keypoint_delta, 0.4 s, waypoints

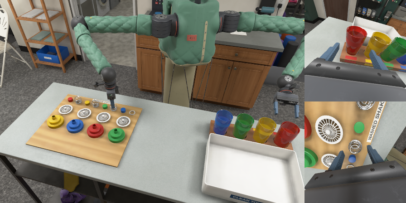R -238 914 992, 0 100 0, -17 0 99, 69. L 737 833 819, -24 34 -91, -97 0 25, 92. Base. Camera 987, 1 67 74, 100 -1 0

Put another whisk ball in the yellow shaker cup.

R500535500500500499500501499 L500500500500500499500501499 B500500500
